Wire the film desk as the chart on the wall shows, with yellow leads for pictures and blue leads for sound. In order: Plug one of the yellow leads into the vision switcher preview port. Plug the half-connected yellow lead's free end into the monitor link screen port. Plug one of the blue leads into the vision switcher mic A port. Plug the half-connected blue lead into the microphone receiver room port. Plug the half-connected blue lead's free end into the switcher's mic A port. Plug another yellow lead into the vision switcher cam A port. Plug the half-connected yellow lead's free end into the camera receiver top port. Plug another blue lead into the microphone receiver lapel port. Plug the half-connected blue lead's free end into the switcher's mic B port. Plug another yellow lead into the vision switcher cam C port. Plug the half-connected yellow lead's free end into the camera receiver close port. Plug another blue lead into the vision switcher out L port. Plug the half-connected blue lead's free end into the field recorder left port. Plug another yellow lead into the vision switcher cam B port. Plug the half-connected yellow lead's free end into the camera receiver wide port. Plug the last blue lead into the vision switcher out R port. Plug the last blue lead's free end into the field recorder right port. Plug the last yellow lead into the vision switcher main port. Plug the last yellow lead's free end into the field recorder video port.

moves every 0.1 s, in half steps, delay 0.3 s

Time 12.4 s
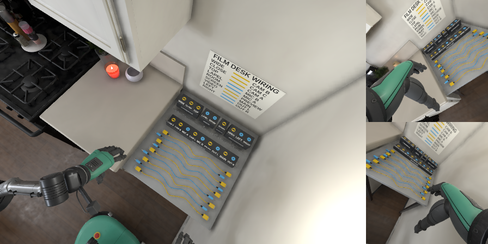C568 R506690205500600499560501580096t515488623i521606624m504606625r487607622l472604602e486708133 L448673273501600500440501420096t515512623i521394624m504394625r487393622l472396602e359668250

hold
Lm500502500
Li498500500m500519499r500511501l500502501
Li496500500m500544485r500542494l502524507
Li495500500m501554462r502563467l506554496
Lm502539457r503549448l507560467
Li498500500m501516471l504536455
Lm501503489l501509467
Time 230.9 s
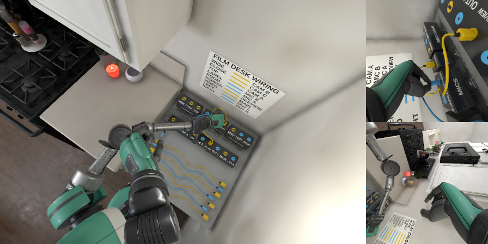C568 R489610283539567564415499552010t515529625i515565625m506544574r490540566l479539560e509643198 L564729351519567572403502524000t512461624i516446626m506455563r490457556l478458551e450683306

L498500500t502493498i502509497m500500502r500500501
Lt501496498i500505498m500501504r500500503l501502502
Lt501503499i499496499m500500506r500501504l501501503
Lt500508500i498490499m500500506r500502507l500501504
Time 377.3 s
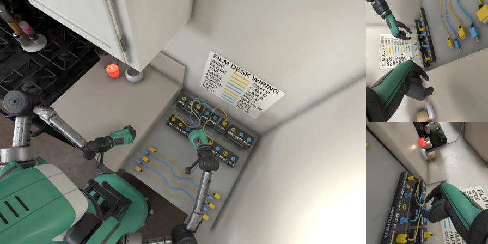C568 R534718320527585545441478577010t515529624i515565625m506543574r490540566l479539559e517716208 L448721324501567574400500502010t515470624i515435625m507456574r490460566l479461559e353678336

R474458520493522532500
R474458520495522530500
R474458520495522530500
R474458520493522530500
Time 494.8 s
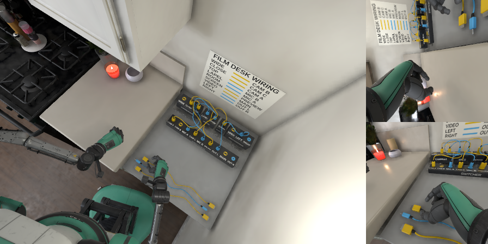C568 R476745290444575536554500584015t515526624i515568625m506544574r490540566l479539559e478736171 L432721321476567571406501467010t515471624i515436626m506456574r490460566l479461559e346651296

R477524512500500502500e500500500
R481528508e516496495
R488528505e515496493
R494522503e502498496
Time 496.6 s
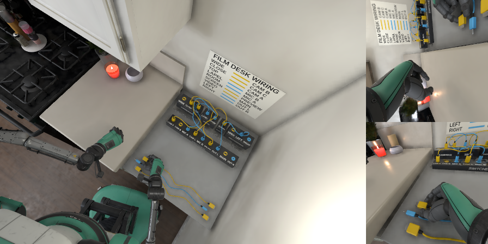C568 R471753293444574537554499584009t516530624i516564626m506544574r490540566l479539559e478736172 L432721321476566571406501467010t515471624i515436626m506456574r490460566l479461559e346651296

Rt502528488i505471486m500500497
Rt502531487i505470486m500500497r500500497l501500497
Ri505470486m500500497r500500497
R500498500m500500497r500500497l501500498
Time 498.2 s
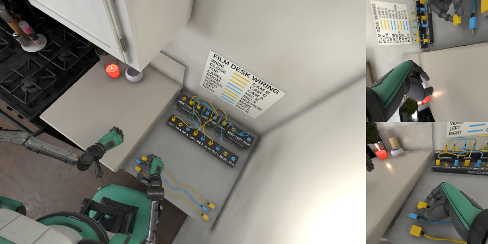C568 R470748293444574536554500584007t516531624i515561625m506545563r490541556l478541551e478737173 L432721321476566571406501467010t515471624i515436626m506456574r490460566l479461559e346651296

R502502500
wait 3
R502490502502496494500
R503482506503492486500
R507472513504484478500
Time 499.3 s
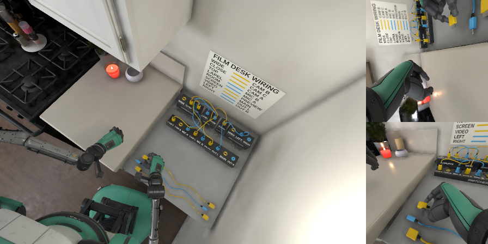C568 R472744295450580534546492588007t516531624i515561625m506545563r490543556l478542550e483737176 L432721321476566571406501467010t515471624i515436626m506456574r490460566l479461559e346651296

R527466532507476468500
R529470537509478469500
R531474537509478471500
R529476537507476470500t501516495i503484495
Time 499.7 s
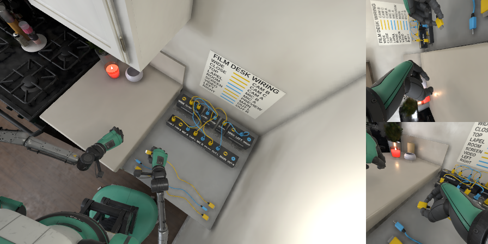C568 R477737301463588530527479594007t516531624i515561625m506545563r490543556l478542550e495735185 L432721321476566571406501467010t515471624i515436626m506456574r490460566l479461559e346651296

R531478539507476468500t501514496i502486496
R533482539507478468500t501515495i503484494
R533484539509478469500t501519494i503481493
R531486539509476469500t502522492i504478491
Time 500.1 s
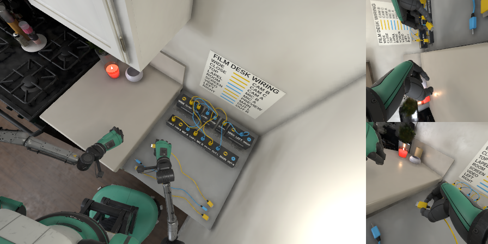C568 R484731309479593530505471595007t516532624i516561626m506545563r490543556l478542550e506730194 L432721321475566571406501467010t515471624i515436626m506456574r490460566l479461559e346651296

R533488539507476468500t502525490i504476489
R533490539507478470500t503528488i505473487
R533494539509478471500t503531487i503470485
R533498539509476469500t505530487i502470485
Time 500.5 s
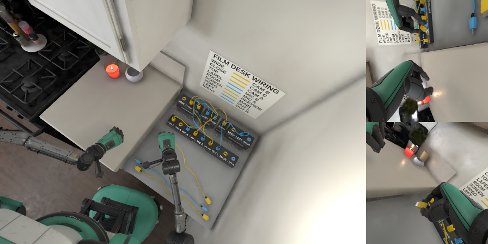C568 R491729316493594532484467593007t516532624i516561625m506545563r490543556l478542550e514724202 L432721321475566571406501467010t515471624i515436626m506456574r490460566l479461559e346651296

R535498539507476468500
R535500539507478468500
R533504539509478469500
R531510535509478469500
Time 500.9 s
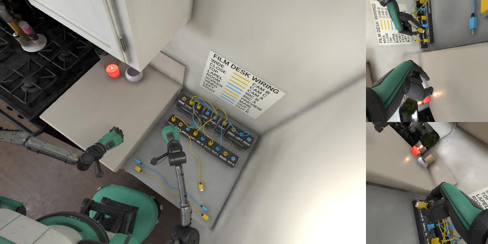C568 R500728326510592538458469586006t515532624i517560625m506545563r490543556l478542550e519718209 L432721321475566571406501467010t515471624i515436626m506456574r490460566l479461559e346651296

R527512532507476468500
R526514528507476468500
R522516524509478469500
R518518520509478469500
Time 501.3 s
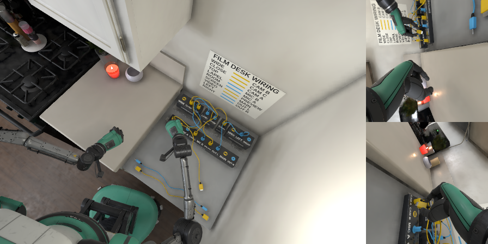C568 R507729334524586545439477576006t517532624i516560625m506545563r490543556l478542550e521714215 L432721321476566571406501467010t515471624i515436626m506456574r490460566l479461559e346651296

R515520515507478470500t503524491i504478491
R513520513506478472500t501516495i502486495m500500499r500501499
R509522509504482474500t501514496i498487495
R506518504504488482500t503514496i496486495
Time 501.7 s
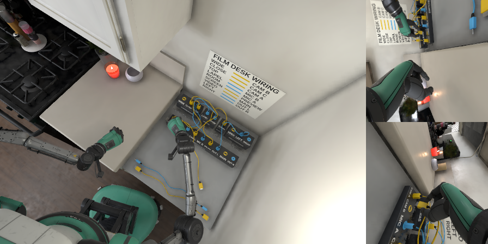C568 R512732340534576555423489563006t517532624i517560625m506545563r490543556l478542550e521712218 L432721321476566571406501467010t515471624i515436626m506456574r490460566l479461559e346651296

R502514502503494492500i501486495
R500510502
R500508502500498500500
R500504500
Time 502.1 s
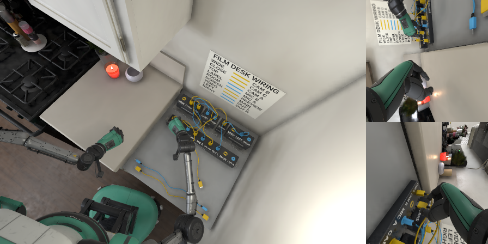C568 R514736342538570561416500554007t517531624i515561625m506545562r490544555l478542550e522711219 L432721321476567571406501467010t515471624i515436626m506456574r490460566l479461559e346651296

hold
hold
hold
hold
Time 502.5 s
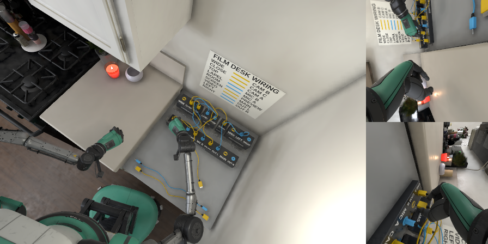C568 R514738342538569562415500552007t518531624i516561625m506545562r490544555l478542550e521711219 L432721321476566571406501467010t515471624i515436626m506456574r490460566l479461559e346651296

R502504504499498490500
R503510508497494484500
R503508506497494488500t500514495m500500501r500500501
hold
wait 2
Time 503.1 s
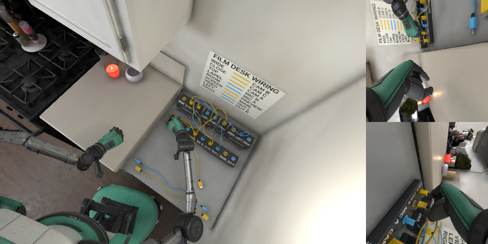C568 R514739343541567562414507550007t518531624i516561625m506545562r490544555l478542550e521711220 L432721321475566571406501467010t515471624i515436626m506456574r490460566l479461559e346651296

hold
R498500500
hold
hold
hold
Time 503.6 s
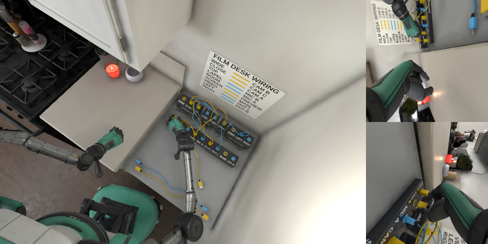C568 R515739343541567562414508550007t518531624i516561625m507545563r490544556l478542550e521711221 L432721321476566571406501467010t515471624i515436626m506456574r490460566l479461559e346651296

hold
R500500500505500508500t499514496
R502502500509500515500
R502504500507500511500
R500504500
R500504498
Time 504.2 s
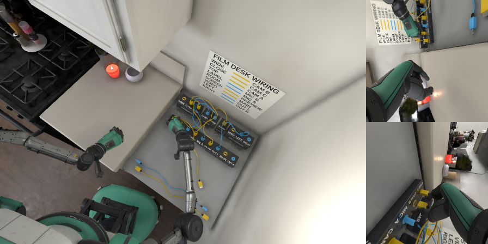C568 R514739343540567563413505550007t517531624i516561625m507545563r490544556l478542550e521711220 L432721321476567571406501467010t515471624i515436626m506456574r490460566l479461559e346651296

hold
R502500498
R502500498
R502502498498500498500
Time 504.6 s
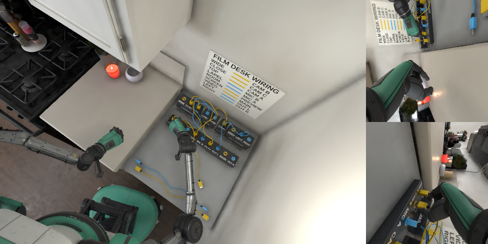C568 R514740343537566565413499550007t516531624i516561625m507545563r490544556l478542550e521712219 L432721321476566571406501467010t515471624i515436626m506456574r490460566l479461559e346651296

R500502500496500496500
R498502502495500494500
R498504502495500494500
hold
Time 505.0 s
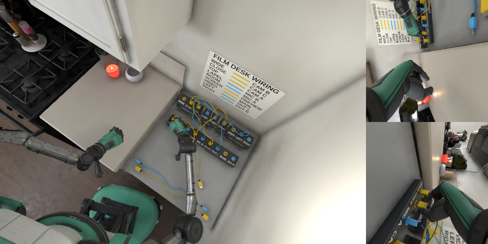C568 R515740343537566565413500550007t516531624i516561625m507545563r490544556l478542550e521712219 L432721321476566571406501467010t515471624i515436626m506456574r490460566l479461559e346651296

R502506500498500498500t501517494i502483494
R502506500498500498500t502521493i503480493
Rt502523491i504477490
Rt503526490i505474489
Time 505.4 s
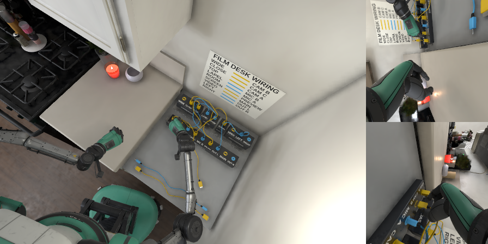C568 R514740343540567563413505550007t516532624i516561625m507545563r490544556l478542550e521711220 L432721321476566571406501467010t515471624i515436626m506456574r490460566l479461559e346651296

Rt503528488i506471486
Rt503530487i506470486
hold
hold
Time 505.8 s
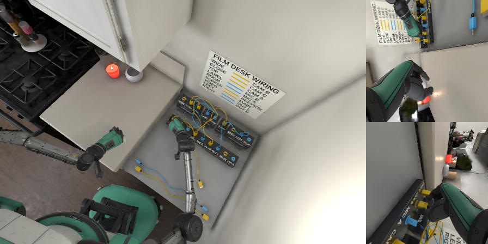C568 R515741343540567563413506550006t516532624i515561625m507545563r490544556l478542550e521711220 L432721321476566571406501467010t515471624i515436626m506456574r490460566l479461559e346651296

R502506498
R504508496
R506512497498494500500
R506512499498490500500
R506514499498504500500
R506516499498516500500
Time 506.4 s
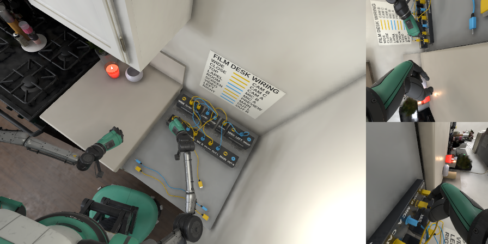C568 R515741343540567563413506550006t516533624i515561625m507545563r490544556l478542550e521711220 L432721321476566571406501467010t515471624i515436626m506456574r490460566l479461559e346651296

R506518499498510500500
R506518499498496500500
R508518497
hold
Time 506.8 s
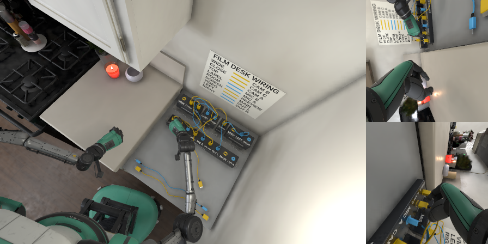C568 R515741343540567563413506550005t515533623i515562625m507545563r490544556l478542550e521712220 L432721321476566571406501467010t515471624i515436626m506456574r490460566l479461559e346651296

R508516499
hold
hold
R506512499t505528487i506469485
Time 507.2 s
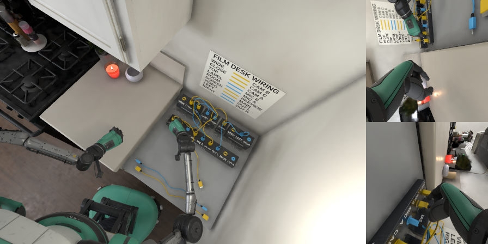C568 R515741343540566563413505549005t515534623i515562626m507545563r490544556l478542550e521711220 L432721321476566571406501467010t515471624i515436626m506456574r490460566l479461559e346651296

R504508498t504522491i505476490
R502504500t501508498i501491498
R502502500t499499500i495500499
R504492502500502500500t500494501i490504500
